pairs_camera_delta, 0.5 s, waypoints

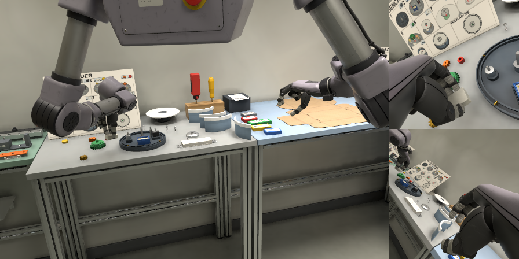R 325 -78 1129, -37 67 64, -64 -69 35, 40, tips 15 19 124, 23 74 126, 5 75 125, -11 40 66, -27 38 60. L -325 18 1263, 5 94 34, 59 24 -77, 21, tips 15 -29 124, 22 -65 125, 5 -65 125, -12 -42 56, -28 -40 51. Base. Camera 503, -6 -94 -34

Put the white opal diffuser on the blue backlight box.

R: position x=+0 y=+0 z=+0 rotation rx=+0.0 ry=+0.0 rz=+0.0 grip=+1 thumb thumb_x=+1 thumb_y=-2 thumb_z=+0 index index_x=+0 index_y=+0 index_z=+0 middle middle_x=+0 middle_y=+0 middle_z=+0 ring ring_x=+0 ring_y=+0 ring_z=-1 little little_x=+0 little_y=+0 little_z=+0 | L: position x=+100 y=-24 z=+26 rotation rx=+1.0 ry=+18.5 rz=+6.3 grip=-15 thumb thumb_x=+3 thumb_y=-27 thumb_z=-11 index index_x=-1 index_y=+15 index_z=-5 middle middle_x=+0 middle_y=+13 middle_z=-6 ring ring_x=+0 ring_y=+0 ring_z=+0 little little_x=+0 little_y=+0 little_z=+1 | base forward=+0 left=-1 turn_left=+0.0
